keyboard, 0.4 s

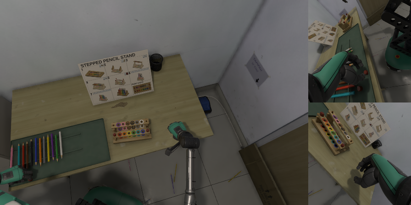R 115 1037 315, 10 99 7, -50 -1 87, 24, tips 15 27 124, 21 66 125, 4 66 126, -13 67 122, -28 69 110. L -673 1132 98, 0 100 0, -88 0 -47, 21, tips 15 -29 124, 24 -64 125, 7 -65 125, -10 -40 66, -21 -39 59. Base. Camera 1937, 1 90 44, 100 -1 0

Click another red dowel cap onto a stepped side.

L> a2 f27 w3 i1
